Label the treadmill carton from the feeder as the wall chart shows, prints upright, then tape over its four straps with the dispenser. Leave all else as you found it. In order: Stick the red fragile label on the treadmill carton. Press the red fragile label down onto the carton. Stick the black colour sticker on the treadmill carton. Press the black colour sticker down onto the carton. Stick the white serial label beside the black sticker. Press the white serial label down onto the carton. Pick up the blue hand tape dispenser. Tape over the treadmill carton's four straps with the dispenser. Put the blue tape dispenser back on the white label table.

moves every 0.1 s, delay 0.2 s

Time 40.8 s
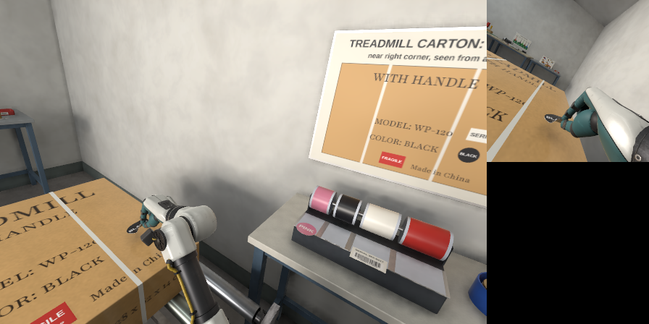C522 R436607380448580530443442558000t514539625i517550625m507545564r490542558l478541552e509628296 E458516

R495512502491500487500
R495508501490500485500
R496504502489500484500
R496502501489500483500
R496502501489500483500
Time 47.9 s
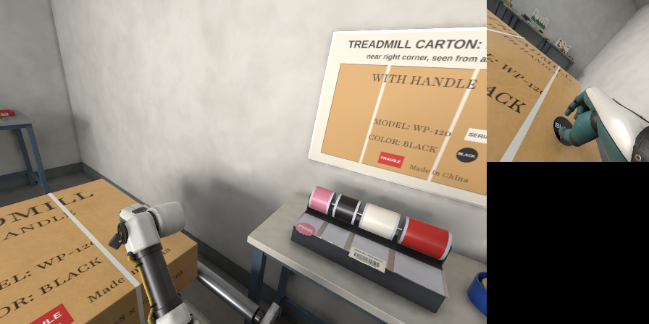C522 R424616379469591525429460557014t513525625i515565625m507543574r490540566l478539559e492621295 E458516

R493502504501501501500
R500485500502502502500t500496501
R507467496504504504500
R519454491509508508500t499500500
R529453486513512512500t498502499
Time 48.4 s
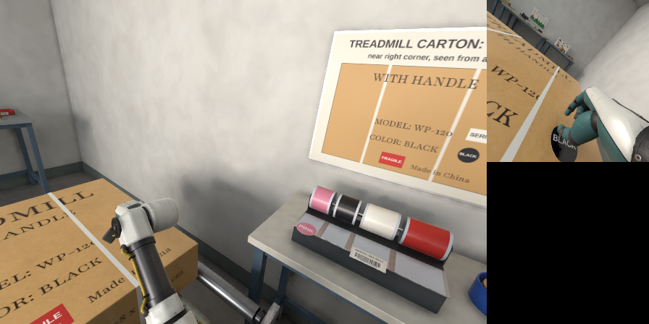C522 R421615382468591526430459558014t517526625i515565625m507543574r490540566l478539559e490617296 E458516

R534458483515515515500t498503499
R533461485514514514500t499502500
R521475490509509509500
R509488496504504504500
hold
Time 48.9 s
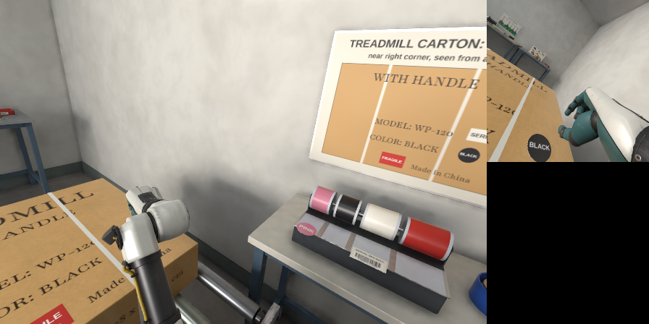C522 R432596378460578548450437559012t515528624i515565625m507543574r490540566l478539559e493625288 E458516

hold
hold
B499501496
B495503485
B489507470
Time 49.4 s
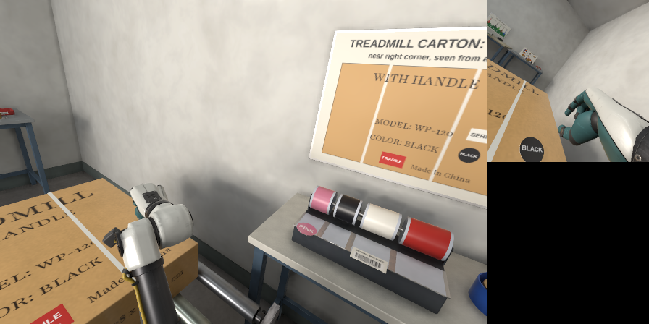C522 R435593377459575552454433559011t515528625i515565625m507543574r490540566l478539559e493626286 E458516

B484511455
B480514442
B477516432
B475518426
B475519424
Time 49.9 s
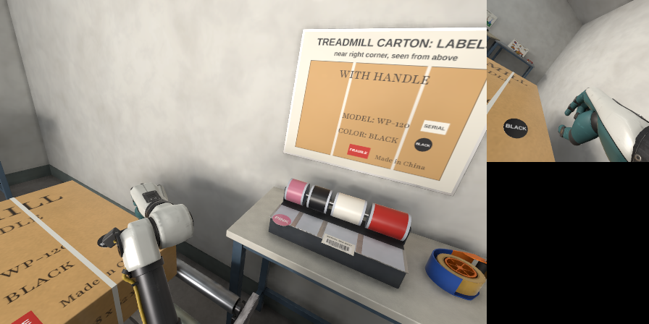C522 R435593377459575552454433559011t515528625i515565625m507543574r490540566l478539559e495626284 E458516

B476519426
R499499499 B477518429
B479515437
B483512449
B487509463
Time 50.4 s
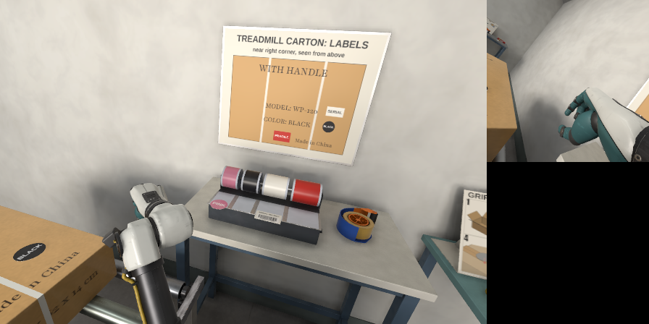C522 R434593377459575552454433559011t515528625i515565625m507543574r490540566l478539559e493626286 E458516

B492505478
hold
hold
hold
hold
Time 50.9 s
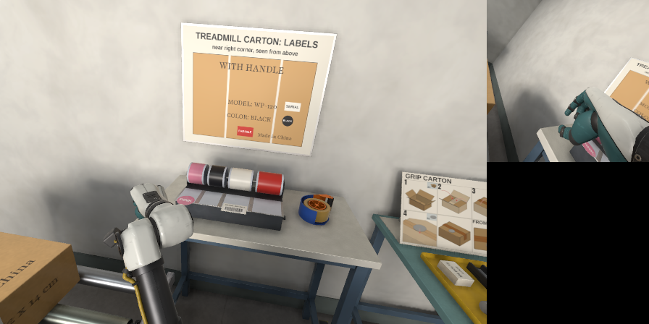C522 R434593378459575552454433559011t515528625i515565625m507543574r490540566l478539559e493626287 E458516

hold
hold
hold
hold
R522505508501510502500
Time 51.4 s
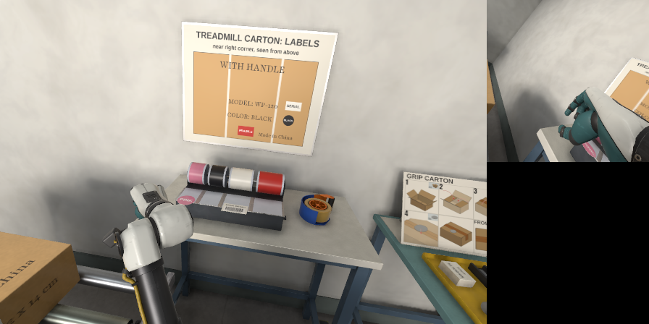C522 R435593377459575552454433559011t515528625i515565625m507543574r490540566l478539559e493626286 E458516

R545511518501520503500
R562516523502527504500
R562514522504526503500
R560515520505525502500
R558515519506523501500
